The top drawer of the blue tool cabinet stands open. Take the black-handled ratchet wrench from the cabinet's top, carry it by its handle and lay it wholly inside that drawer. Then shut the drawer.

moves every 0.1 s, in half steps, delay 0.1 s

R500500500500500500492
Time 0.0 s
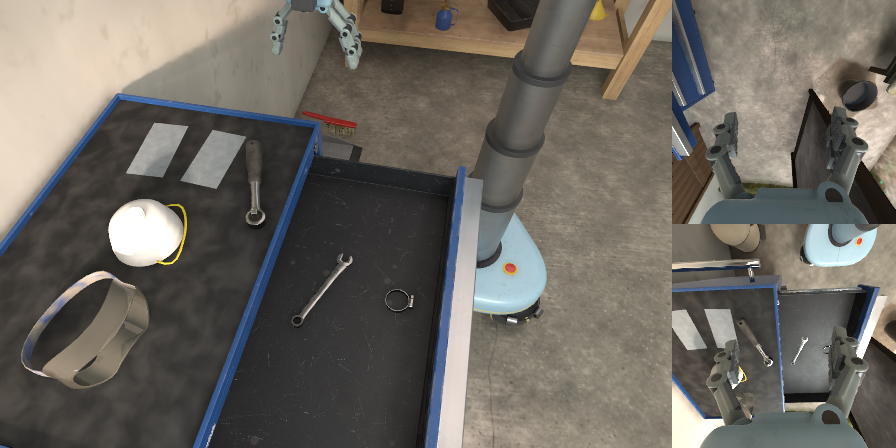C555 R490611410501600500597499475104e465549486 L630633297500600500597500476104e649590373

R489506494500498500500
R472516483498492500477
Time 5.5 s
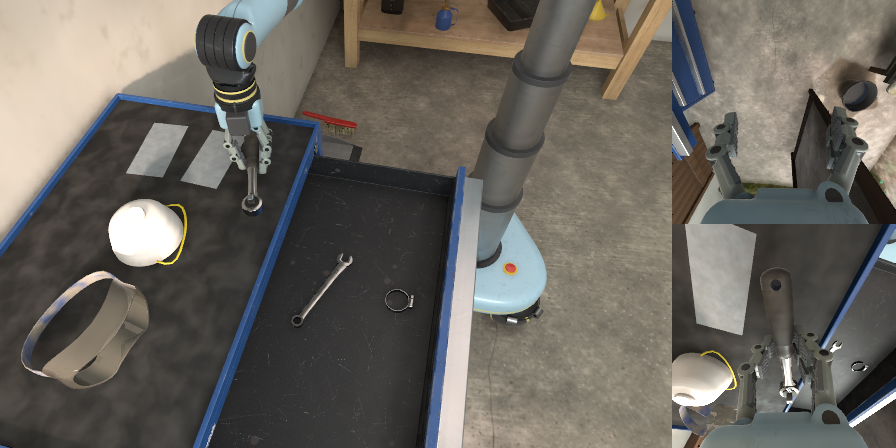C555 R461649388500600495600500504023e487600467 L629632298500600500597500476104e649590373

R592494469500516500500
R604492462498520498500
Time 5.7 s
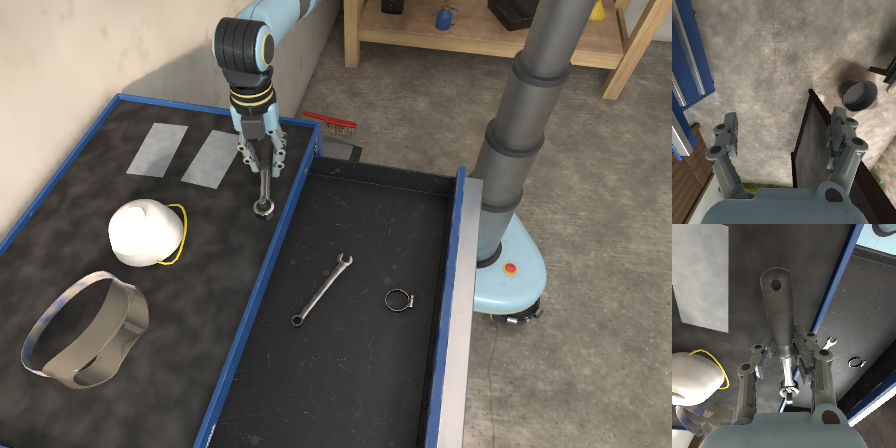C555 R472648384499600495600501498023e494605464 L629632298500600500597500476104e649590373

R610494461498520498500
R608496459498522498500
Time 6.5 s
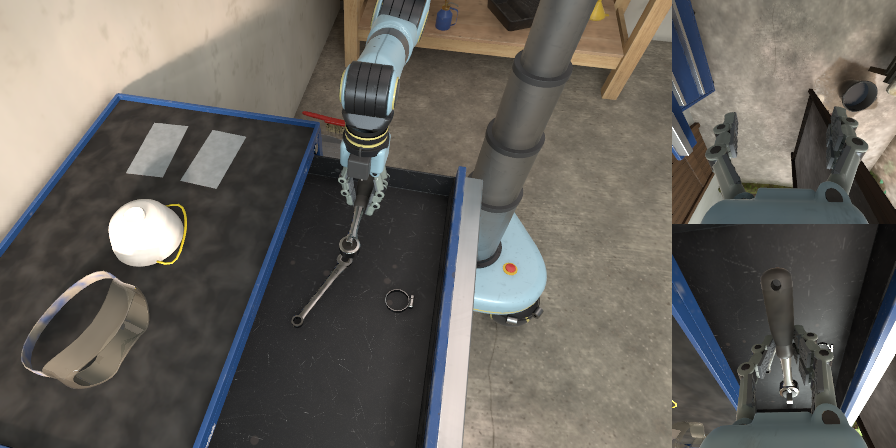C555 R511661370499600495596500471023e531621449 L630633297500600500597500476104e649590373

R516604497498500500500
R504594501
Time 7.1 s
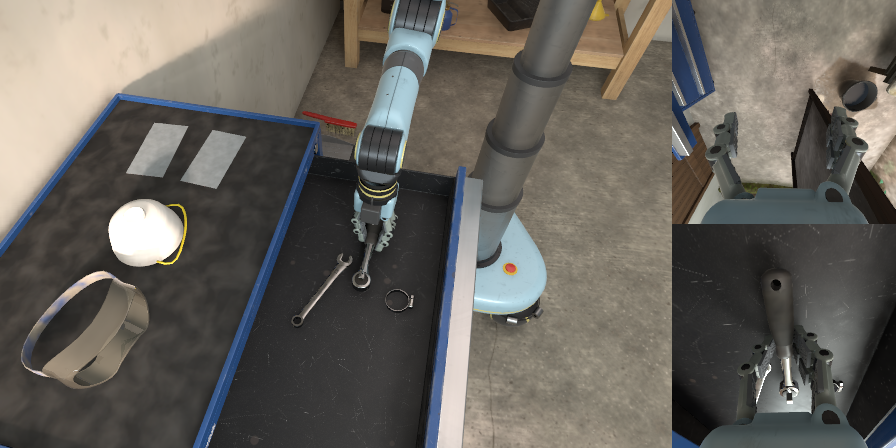C555 R514685369499600495596500471023e536622450 L629632298500600500597500476104e649590373

R496516503
R496516503498500502500
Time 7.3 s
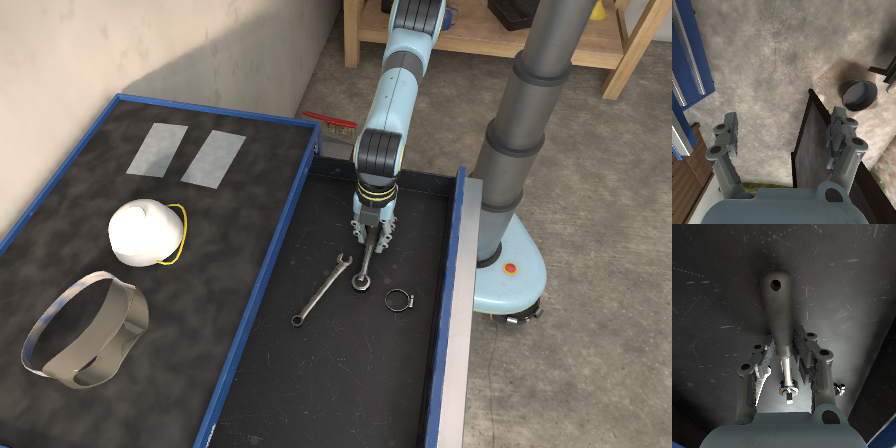C555 R514685369499600496596499470026e535622449 L630632298500600500597500476104e649590373

R496514503
hold
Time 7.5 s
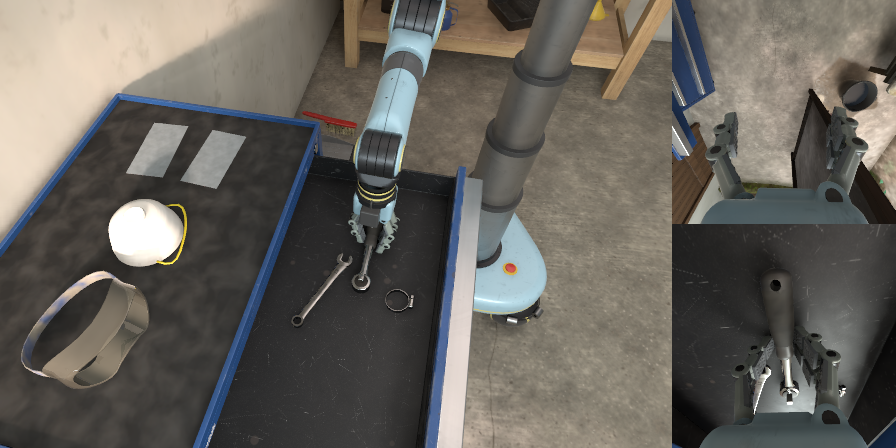C555 R514685369499600495596500471036e536622449 L630632298500600500597500476104e649590373

hold
hold
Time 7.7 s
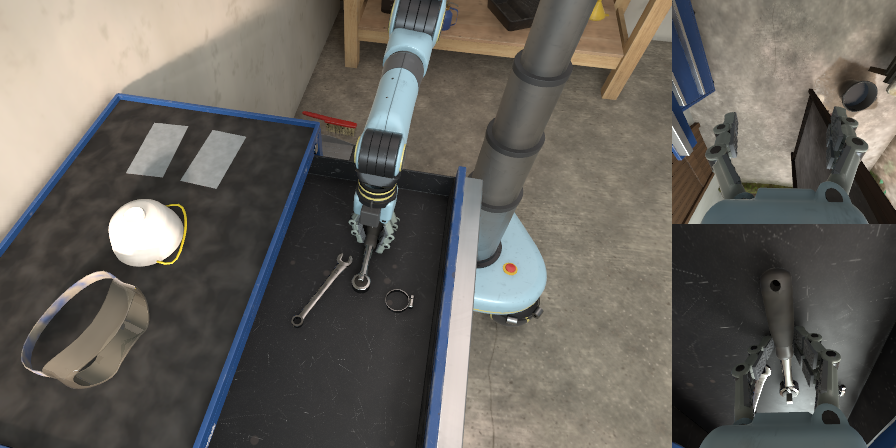C555 R514685369499600495596500471036e536622449 L630632298500600500597500476104e649590373

hold
hold
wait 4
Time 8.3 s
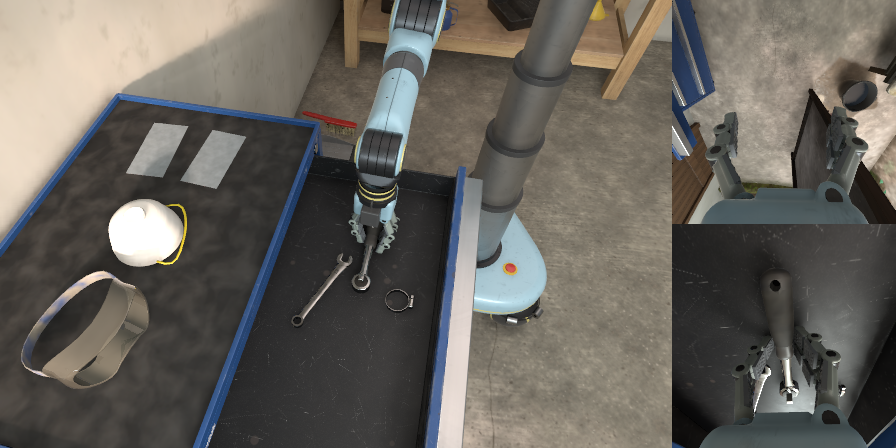C555 R514686369499600495596500470036e536622449 L630632298500600500597500476104e649590373

hold
hold
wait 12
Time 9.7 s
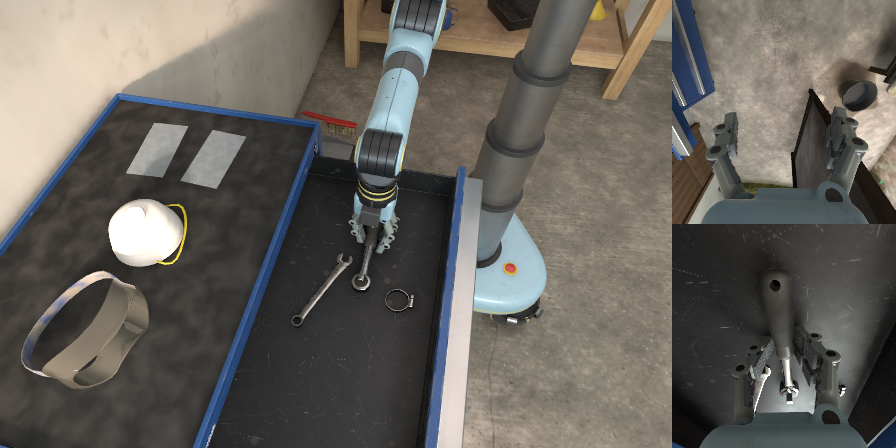C555 R514686369499600495596500470036e536622449 L630632298500600500597500476104e649590373

hold
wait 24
R498486500
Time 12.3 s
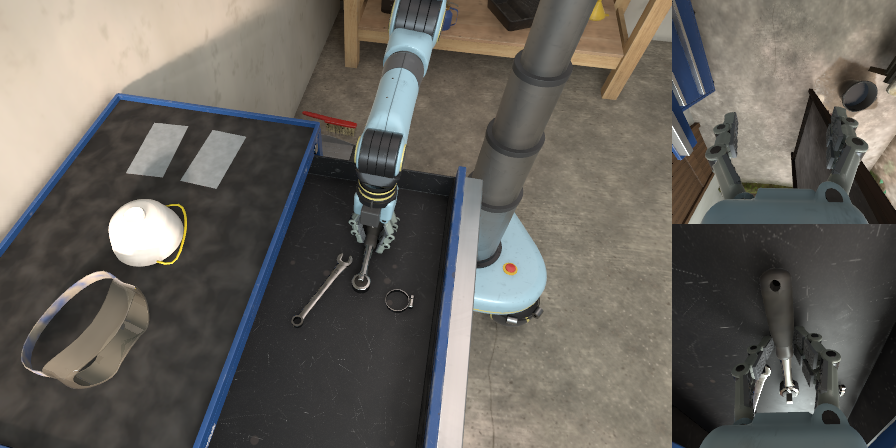C555 R514686369499600495596500470036e536622449 L630632298500600500597500476104e649590373

R498458498500500500490
R502424489500500498480
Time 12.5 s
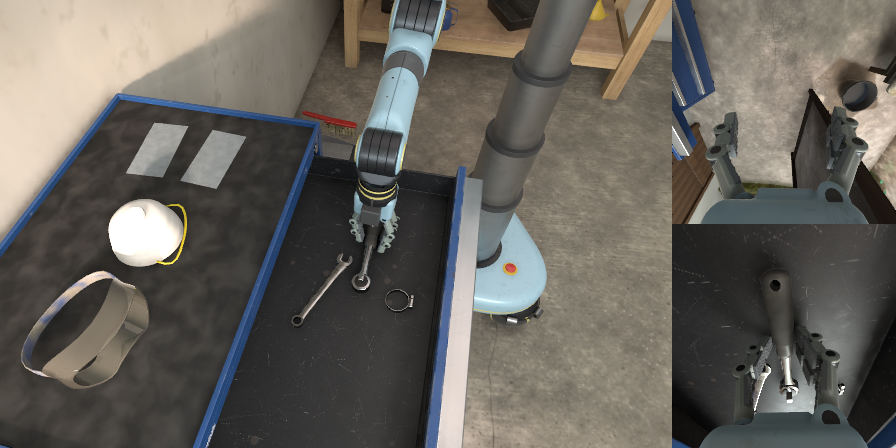C555 R514682368499600495596500471039e535622450 L629633297500600500597500476104e649590373

R512406479499498494460
R527404462498498492500
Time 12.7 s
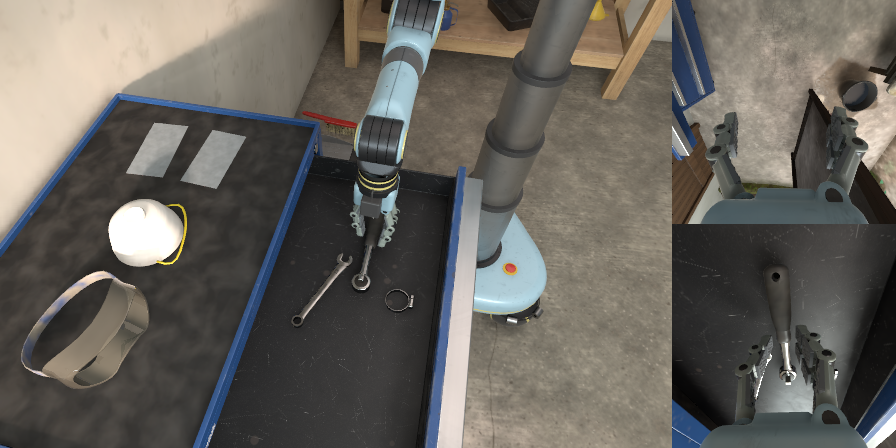C555 R515672367500600494596498471019e535622448 L629632298500600500597500476104e649590373

R542416446500498492500
R560440436502498489500
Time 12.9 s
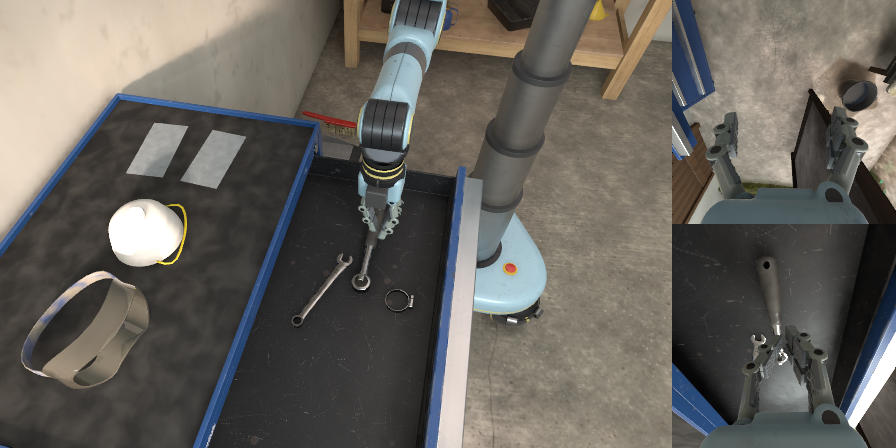C555 R519663362503600494596495472000e537620443 L629632298500600500597500476104e649590373

R575462429501498485500
R583484428499498484500
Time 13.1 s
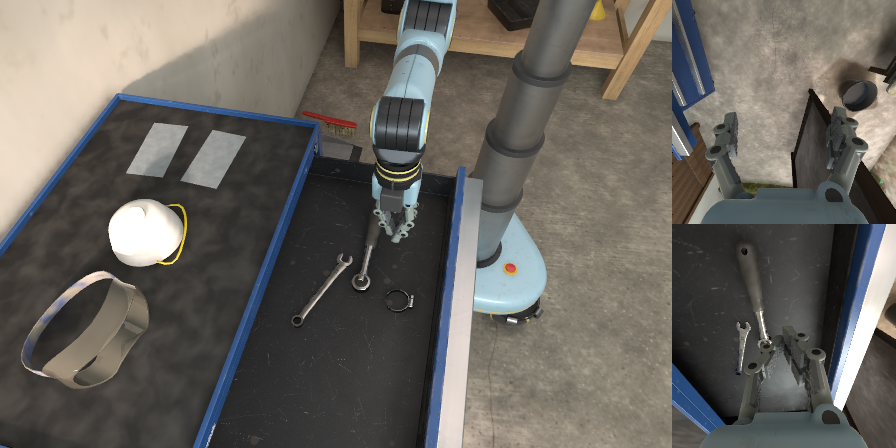C555 R526659354508600495596491473000e541618435 L629633297500600500597500476104e649590373

R585494427497498486500
R585500427498498488500
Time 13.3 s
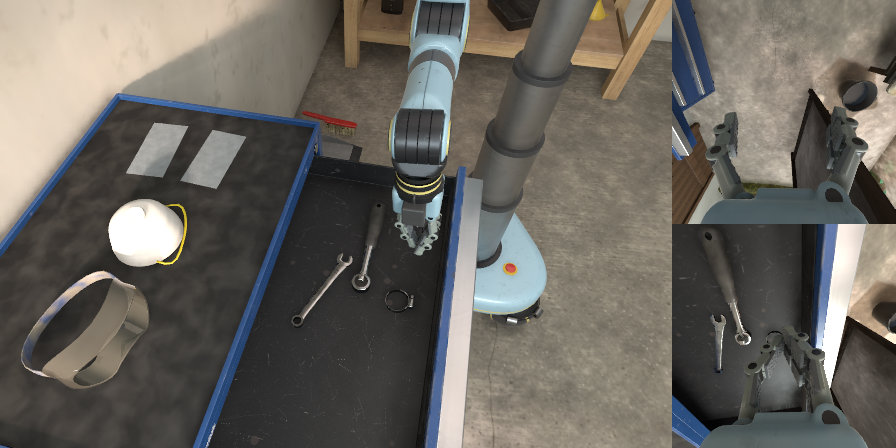C555 R535658347513599494595486474000e545614428 L629632298500600500597500476104e649590373

R587500425498498488500
R587500425498498488500
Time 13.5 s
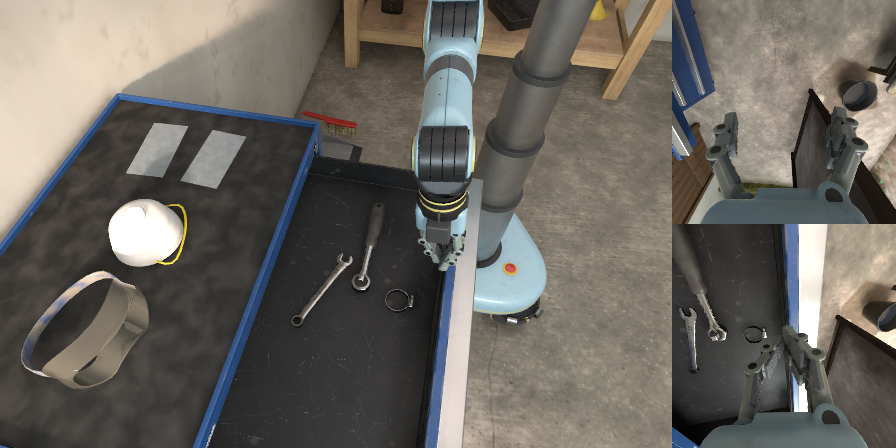C555 R544658339517598494595482474000e549610422 L629632298500600500597500476104e649590373

R583504428498498488500
R573520438498500488500
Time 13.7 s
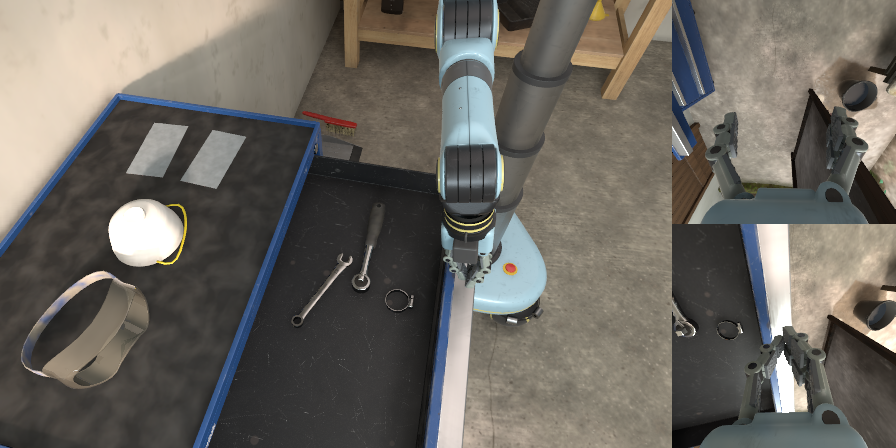C555 R551658333520598494595479475000e550608418 L630632297500600500597500476104e649590373

R559540449498500490500
R533562473
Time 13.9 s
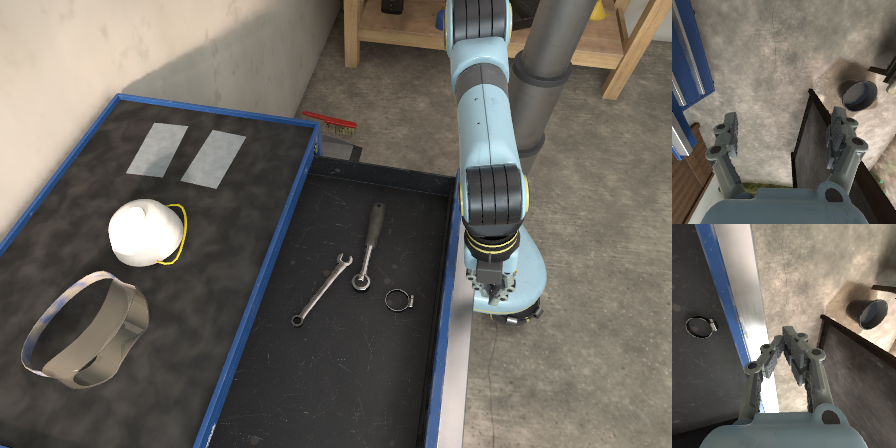C555 R560662326524597495594475475000e552600409 L630632297500600500597500476104e649590373

R508572490
R483560506
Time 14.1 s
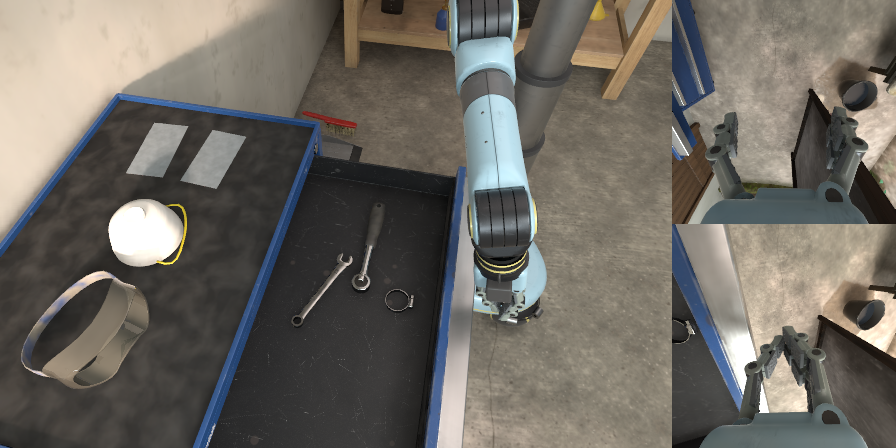C555 R562670325525597495594475476000e551596406 L630633297500600500597500476104e649590373

R463534510
R448516515498500502500
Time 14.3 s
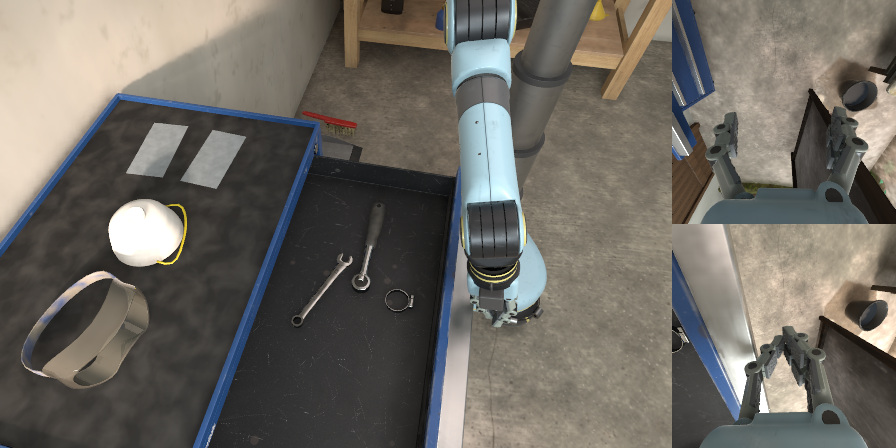C555 R560672325525597494593474475000e550595405 L630633297500600500597500476104e649590373

R431514520501500506500
R413512526501500506500
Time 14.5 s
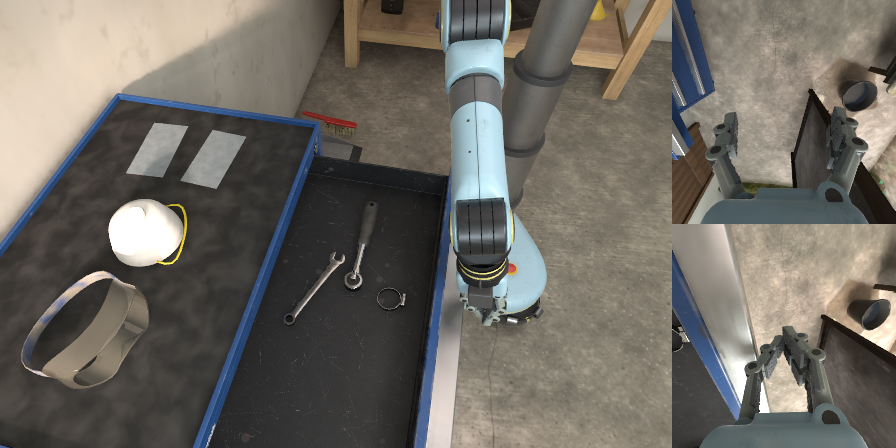C555 R554673326523597494594476476000e547597407 L630632298500600500597500476104e649590373

R396510530502500508500 L498500498
R383510534504500509500
